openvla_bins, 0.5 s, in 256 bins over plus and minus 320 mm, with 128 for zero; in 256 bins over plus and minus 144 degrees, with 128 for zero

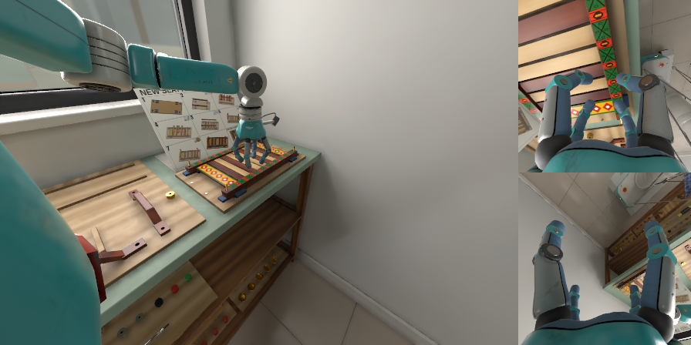R 291 -130 88, 0 85 53, -74 -35 57, 126, tips 0 -73 123, 72 0 123, 0 72 123, -72 0 123. L -24 -40 534, -1 85 53, 98 11 -15, 48, tips 0 31 123, 31 0 123, 0 -31 123, -30 0 123. Base. Head 42 32. Camera 330, 0 -85 -53

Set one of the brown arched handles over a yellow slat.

128 128 128 128 128 128 255 128 128 128 128 128 128 128 128 128 128 128 128 79 144 99 128 157 146 96 128 128 128 128 128 128 128 128 128 128 128 128 128 128 128 128 128
